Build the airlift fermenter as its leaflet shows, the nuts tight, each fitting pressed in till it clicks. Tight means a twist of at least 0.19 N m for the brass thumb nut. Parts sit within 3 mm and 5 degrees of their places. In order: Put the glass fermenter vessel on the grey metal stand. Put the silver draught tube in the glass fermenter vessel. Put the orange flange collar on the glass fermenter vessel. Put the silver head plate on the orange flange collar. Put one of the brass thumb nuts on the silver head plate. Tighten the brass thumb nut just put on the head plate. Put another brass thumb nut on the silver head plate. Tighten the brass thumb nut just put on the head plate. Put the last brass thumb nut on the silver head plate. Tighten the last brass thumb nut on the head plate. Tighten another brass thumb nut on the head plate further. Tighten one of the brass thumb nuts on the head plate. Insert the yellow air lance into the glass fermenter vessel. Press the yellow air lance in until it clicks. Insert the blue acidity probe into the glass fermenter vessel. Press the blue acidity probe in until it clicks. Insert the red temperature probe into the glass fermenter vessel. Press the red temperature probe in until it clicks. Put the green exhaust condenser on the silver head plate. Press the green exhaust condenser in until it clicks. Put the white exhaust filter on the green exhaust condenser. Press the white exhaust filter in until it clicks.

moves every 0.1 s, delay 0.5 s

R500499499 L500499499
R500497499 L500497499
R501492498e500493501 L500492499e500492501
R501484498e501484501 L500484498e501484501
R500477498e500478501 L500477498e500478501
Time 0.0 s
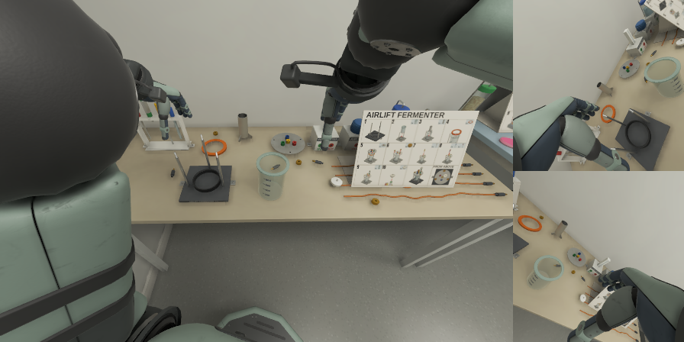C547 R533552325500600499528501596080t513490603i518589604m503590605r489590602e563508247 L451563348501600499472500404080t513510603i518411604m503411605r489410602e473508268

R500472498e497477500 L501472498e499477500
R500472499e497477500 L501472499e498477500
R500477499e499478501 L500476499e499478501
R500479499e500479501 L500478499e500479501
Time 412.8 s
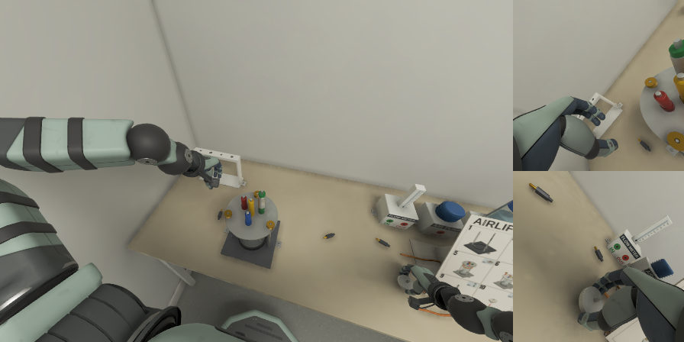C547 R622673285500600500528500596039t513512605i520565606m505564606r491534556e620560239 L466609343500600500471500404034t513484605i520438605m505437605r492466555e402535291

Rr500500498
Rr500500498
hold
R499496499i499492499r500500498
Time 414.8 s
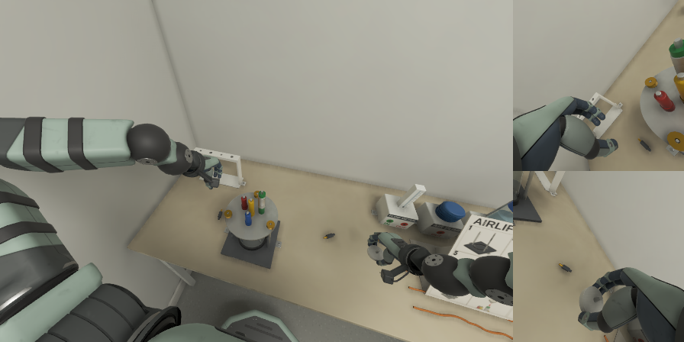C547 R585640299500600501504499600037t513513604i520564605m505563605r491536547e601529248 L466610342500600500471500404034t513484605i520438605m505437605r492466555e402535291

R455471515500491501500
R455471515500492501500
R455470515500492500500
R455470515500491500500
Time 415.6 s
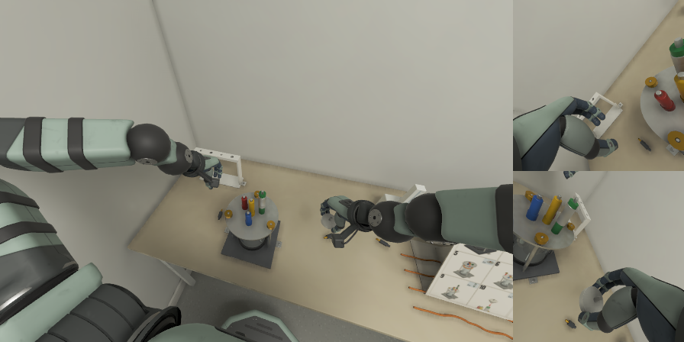C547 R548616312500600500480500598037t513513604i520564605m505563605r491536547e569510251 L466610342500600500471500404034t513484605i520438605m505437605r492466555e403535291

R456470514500492500500
R457473514500492500500
R460485513501492500500e492507516
R466500511501493501500e496511522
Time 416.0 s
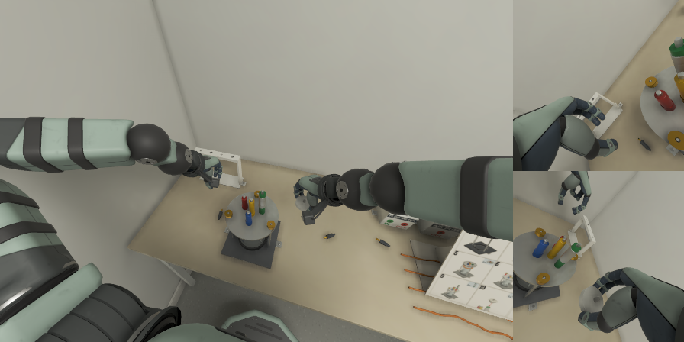C547 R529604319500600500468500595037t513513604i520564605m505563605r491536547e557507248 L466610342500600500471500404034t513484605i520438605m505437605r492466555e403535291

R481511506500496501500e496510519
R494514502e496507513
R500509499e499504507
hold
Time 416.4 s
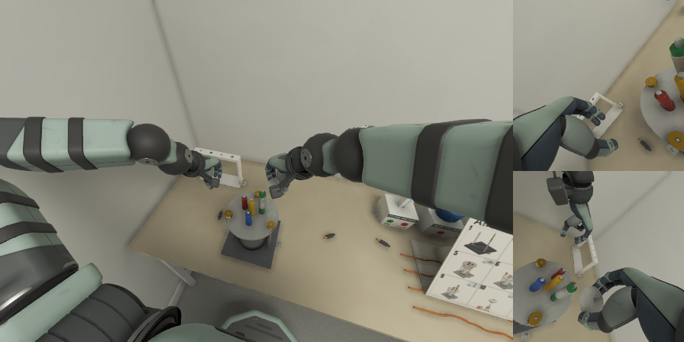C547 R511593326500600500456500590037t513513604i520564605m505563605r491536547e549507248 L466610342500600500471500404034t513484605i520438605m505437605r492466555e403535291

R501500497
hold
hold
hold
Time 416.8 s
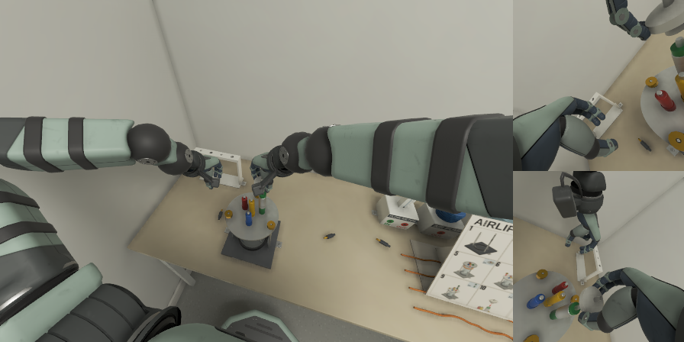C547 R503597329500600500452500588037t513513604i520564605m505563605r491536547e548511255 L466610342500600500471500404034t513484605i520438605m505437605r492466555e403535291

hold
hold
R502499498
hold
hold
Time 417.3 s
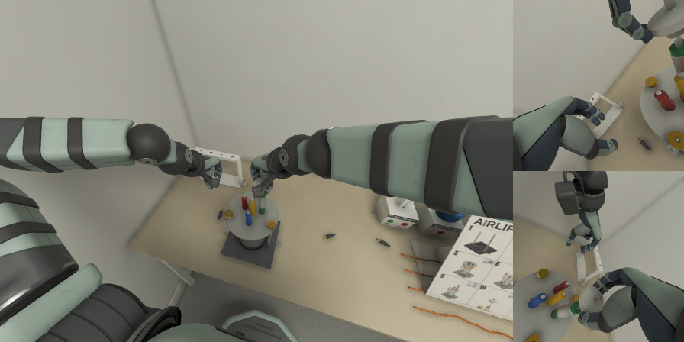C547 R504597329500600500452500588037t513513604i520564605m505563605r491536547e548511255 L466609342500600500471500404034t513484605i520438605m505437605r492466555e403535291

hold
R502501499
R502503499501500499500
R502504499
R502505499501500499500
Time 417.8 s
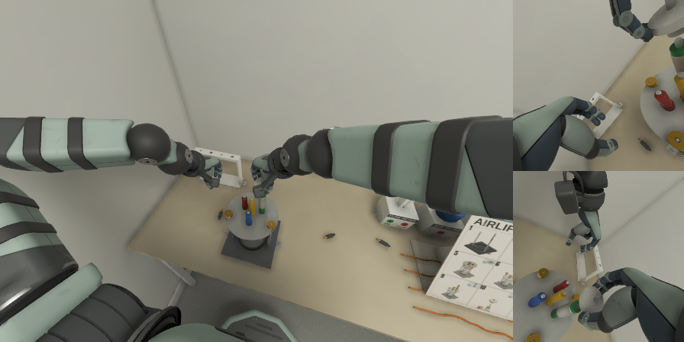C547 R504597329500600500452499588037t513513604i520564605m505563605r491536547e548511255 L466609342500600500471500404034t513484605i520438605m505437605r492466555e403535291

R502505499
R501505499
R501505499
R501505498
R501505498
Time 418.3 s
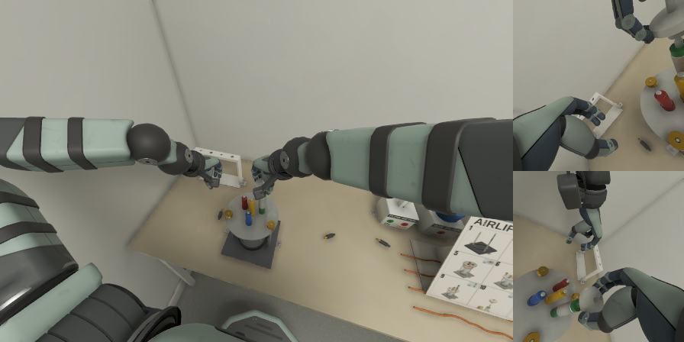C547 R504598329501600501452499588037t513513604i520564605m505563605r491536547e547511255 L466609342500600500471500404034t513484605i520438605m505437605r492466555e403535291

R501505498
R501504499
hold
hold
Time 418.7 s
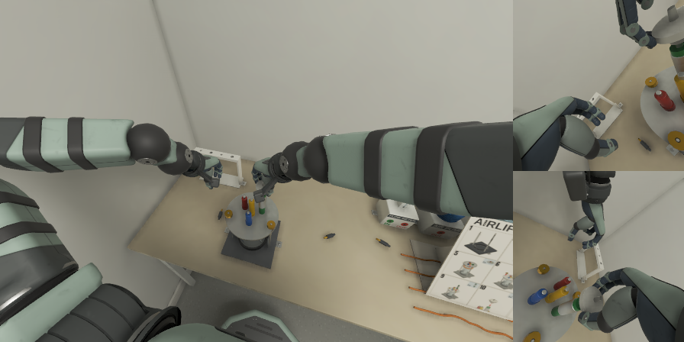C547 R505601329501600502452499588037t513513604i520564605m505563605r491536547e547511257 L466609342500600500471500404034t513484605i520438605m505437605r492466555e403535291

hold
Rt500508499i499496499m500496499
Rt500499500i500499500m500499500
Ri500501500m500501500
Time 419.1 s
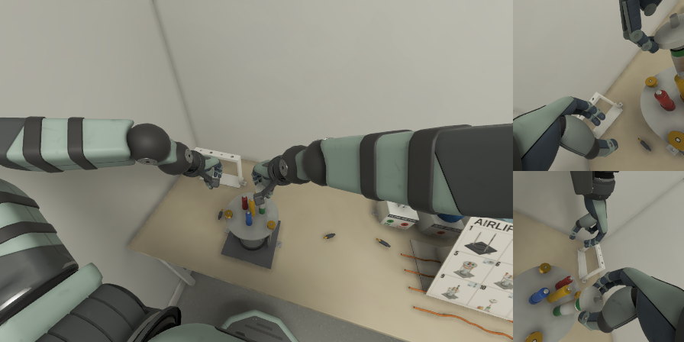C547 R505603329501600501452499588037t513513604i520564605m505563605r491536547e547512258 L466609342500600500471500404034t513484605i520438605m505437605r492466555e403535291

hold
Rt500499500i500501500m500501500
R501500498i500501500m500501500
Rt500495500i500505500m500505500
Rt500497500i500506500m500505500r500499504
Ri500503500r500499505
Rr500500505
Rt499500500r500499505
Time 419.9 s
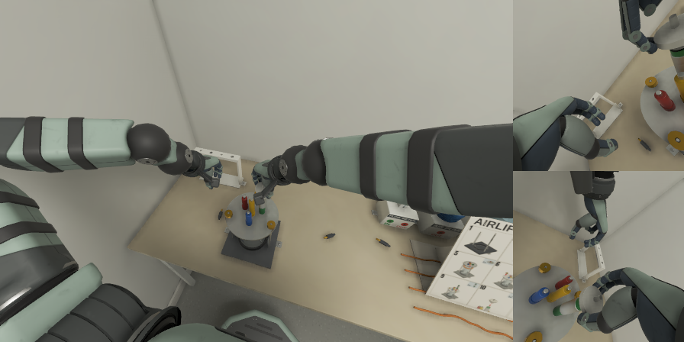C547 R505603329501600501452499588042t513511604i520566605m505565605r491536547e547512258 L466609342500600500471500404034t513484605i520438605m505437605r492466555e403535291

hold
hold
R501494499r500500501
R501490498r500500501
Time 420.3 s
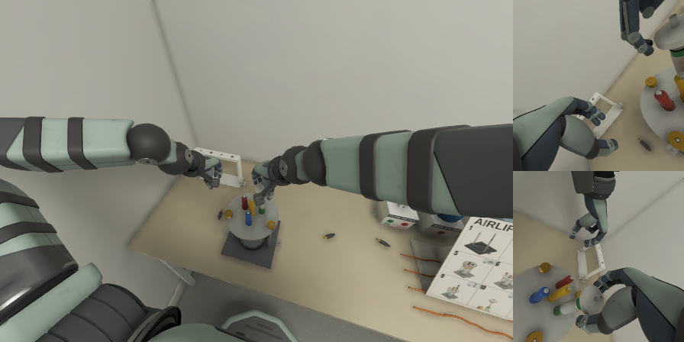C547 R505603329501600501452499588049t513508604i520571605m505570605r491535551e547512258 L466609342500600500471500404034t513484605i520438605m505437605r492466555e403535291

R500489498
R499492498
R499494499
hold
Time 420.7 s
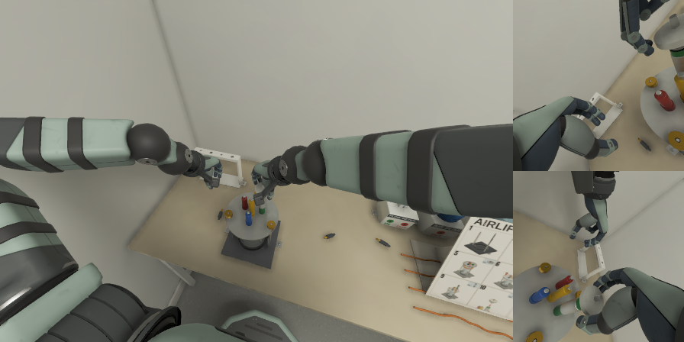C547 R505603329501600501452499588049t512508604i520570605m505570605r492534555e547512258 L466609342500600500471500404034t513484605i520438605m505437605r492466555e403535291

R501499499
Rt500502500i500498500m500498500
Rt500505500i500495500m500495500
Rt500509500i500492500m500492500
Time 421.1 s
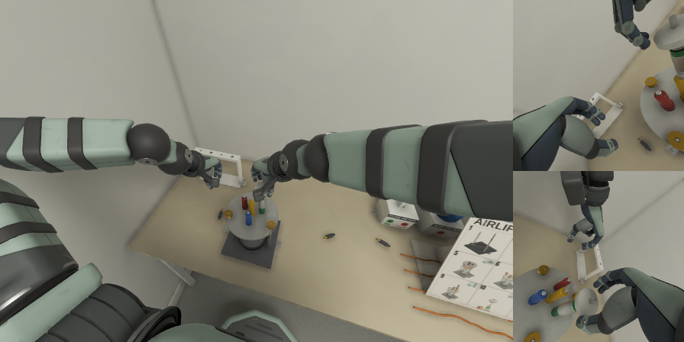C547 R504599329501600501452499588049t512508604i520570605m505570605r492534555e547511256 L466609342500600500471500404034t513484605i520438605m505437605r492466555e403535291

Rt500511500i500490500m500490500
Rt500511500i500489500m500489500
Rt500501500i500499500m500499500
Rt501505499i499497499m500497499r500500499
Rt500501500i500497500m500497500r500499500
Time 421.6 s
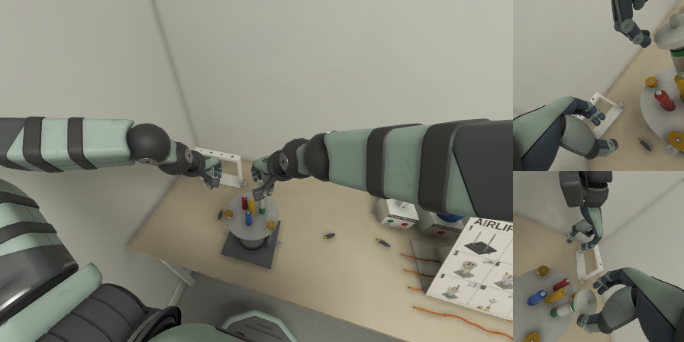C547 R504599329501600501452499588043t512511605i520567605m505567605r492534555e547511256 L466609342500600500471500404034t513484605i520438605m505437605r492466555e403535291

Rt500504500r500500501
Rt500501500i500499500m500499500r500500501
Rt500506499i499498499m500498499r500500499
Rt500501500i500498500m500499500r500500499
Ri500500501m500500501
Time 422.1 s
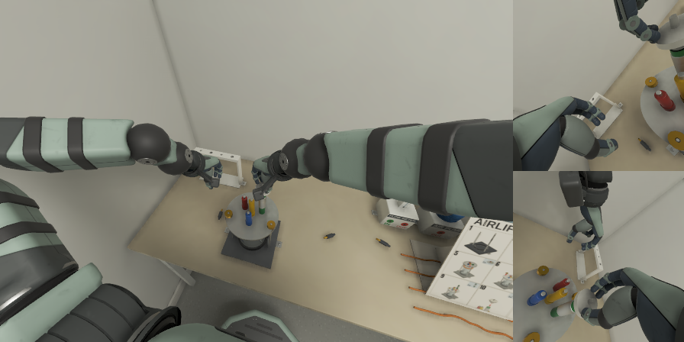C547 R504599329501600501452499588025t513520604i520559605m505558605r492534555e547511256 L466609342500600500471500404034t513484605i520438605m505437605r492466555e403535291

Rt500505499i500498500m500498500r500500499
Rt500500501i500499500m500499500r500500501
R501502499r500500501
R501504499t500498500
R501506498t500499500
R501508498
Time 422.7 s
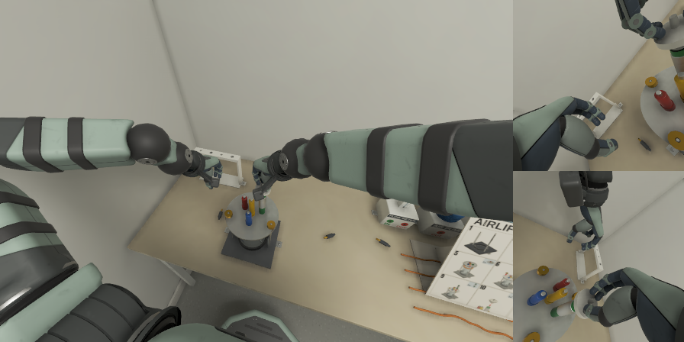C547 R504599329501600501452499588013t513527604i520553605m505553605r492534555e547511256 L466609342500600500471500404034t513484605i520438605m505437605r492466555e403535291

R501510498
R502511498t500498500m500501500
R502512498499500499500i500501500
Rt500498501
Rt500498501i501500500 L501500500
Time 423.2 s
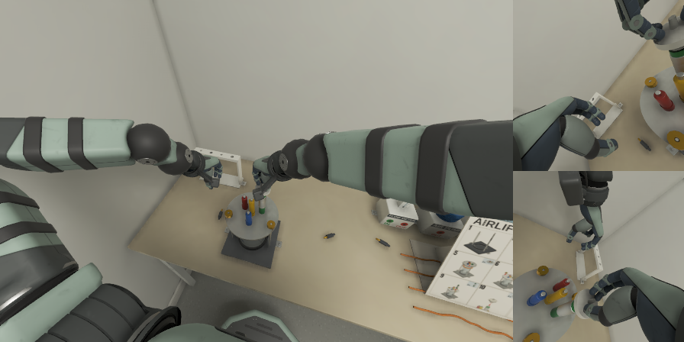C547 R504599330501600502452498588014t513526604i520553605m505553605r492534556e547511257 L466609343500600500471500404034t513484605i520438605m505437605r492466555e403535292

Rt501505499i500497499m500498499r500500499
Rt501510497i499495499m500496499r500500497
R502512497t501513496i499494498m500495498
R502513497
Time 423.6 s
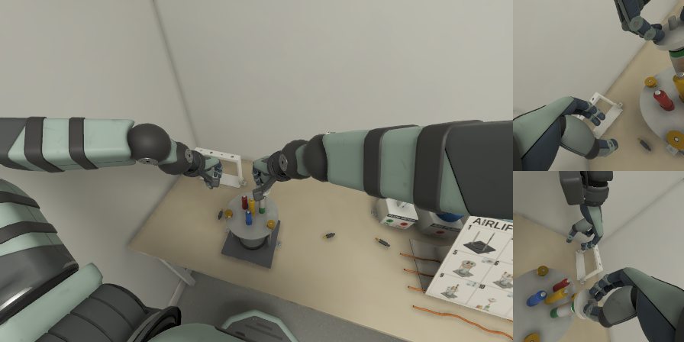C547 R504599330501600502452498588015t513525604i520553605m505553605r492534556e547512258 L466609343500600500471500404034t513484605i520438605m505437605r492466555e403535292

R502515498i499493498r500500498
R502515498m500499500r500500498
hold
Rr500500498
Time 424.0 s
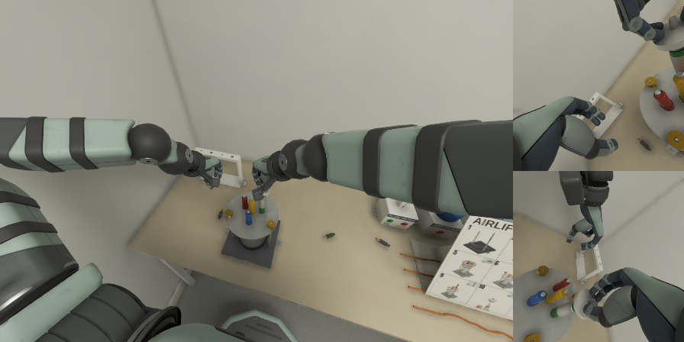C547 R504599330501600502452498588012t513526603i520553605m505549603r492534553e547512258 L466610343500600500471500404034t513484605i520438605m505437605r492466555e403535292

hold
Rr500501498
R502513499
R502502498
R503488498t501509498i499495499m500501501r500501499
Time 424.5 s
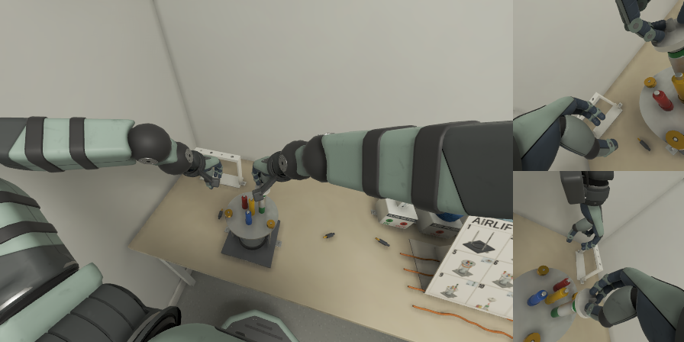C547 R504600330501600503452498588009t513528603i520553605m505547603r492534551e547512258 L466609343500600500471500404034t513484605i520438605m505437605r492466555e403535293

R511470494t500497501i500501500m500507502r500500501
R520458487t499481503i501518502m500520503r500499504
R533468478t499470503i501526502m500526502r500500505e537488475
R543485475t500474501i500521500m500521500r500500505e554497482
R548498475500500500500r500500504e562505486
R548504476r500499502e561511486
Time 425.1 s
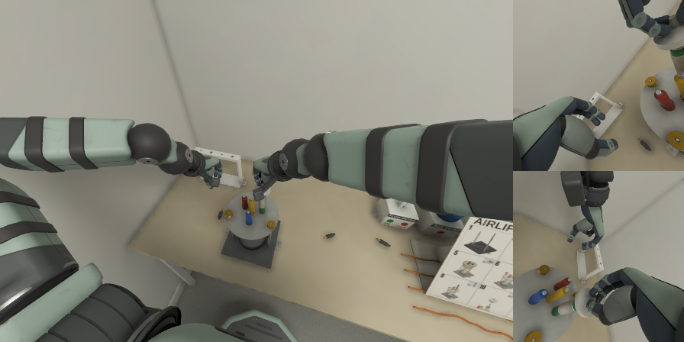C547 R505598329502600501452500588002t513533602i519549604m505547603r491535549e547511255 L466610343500600500471500404034t513484605i520438605m505437605r492466555e403535291

R545505477t500498500m500501500e557515484
R539504478e550518484
R529502482e538518488
R519501488e526514494
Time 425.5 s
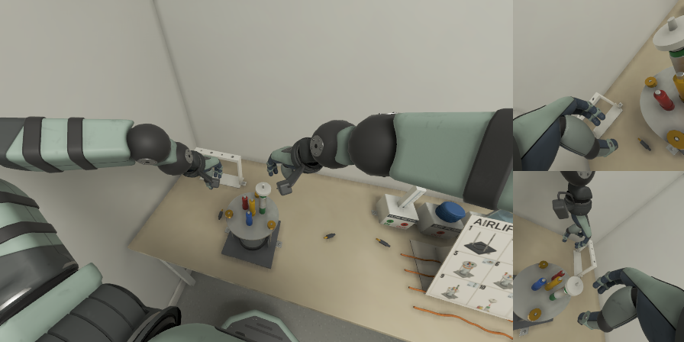C547 R517586322501600502452499588051t513508605i520572606m505572606r492535553e562506245 L466609342500600500471500404034t513484605i520438605m505437605r492466555e404535292

R509501495e513508499
Re504503501
hold
hold
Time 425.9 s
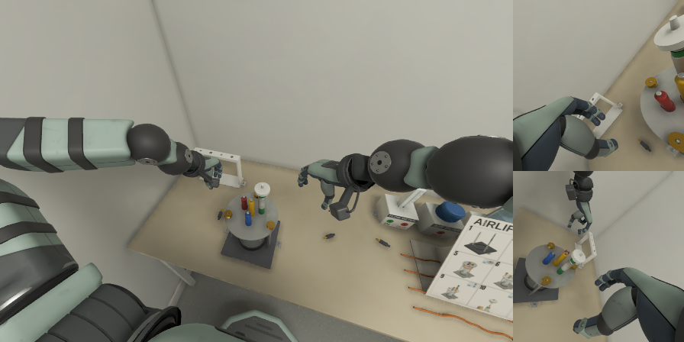C547 R536588311501600502452499588061t513502605i520576605m505576605r492534555e589514236 L466610342500600500471500404034t513484605i520438605m505437605r492466555e402535291

hold
R500499498
R500499498
hold
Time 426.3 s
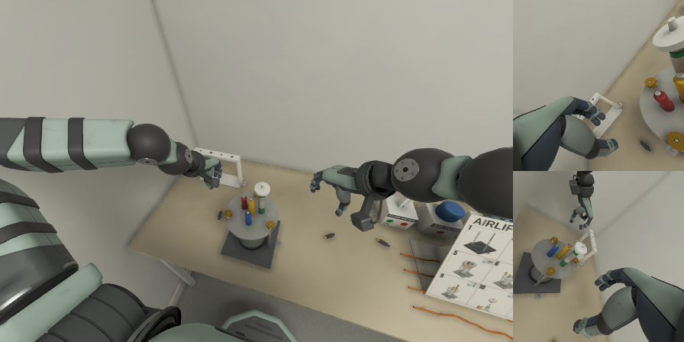C547 R540589310501600501452499588061t513502605i520576605m505576605r492534555e593516236 L466610342500600500471500404034t513484605i520438605m505437605r492466555e403535291

hold
hold
hold
hold
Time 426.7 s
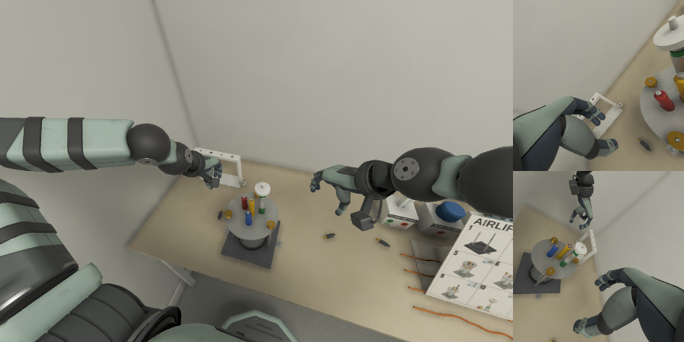C547 R539588310501600501452499588061t513502605i520576605m505576605r492534555e593516236 L466609342500600500471500404034t513484605i520438605m505437605r492466555e403535291

hold
hold
hold
hold
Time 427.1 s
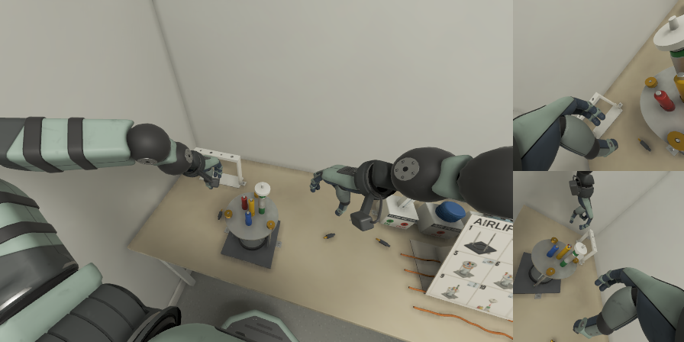C547 R539588310501600501452500588061t513502605i520576605m505576605r492534555e593516235 L466609342500600500471500404034t513484605i520438605m505437605r492466555e403535291

hold
hold
hold
hold
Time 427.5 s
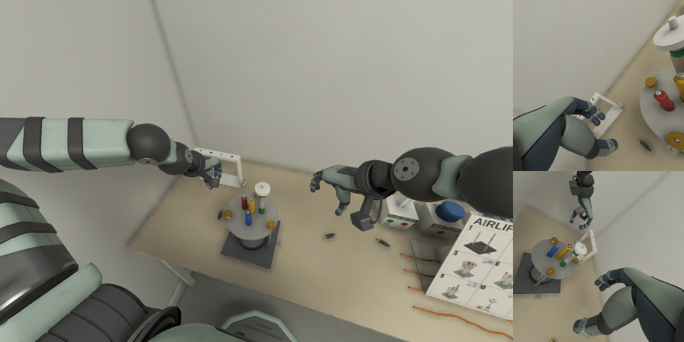C547 R539588310501600501452499588061t513502605i520576605m505576605r492534555e592516235 L466609342500600500471500404034t513484605i520438605m505437605r492466555e403535291

done
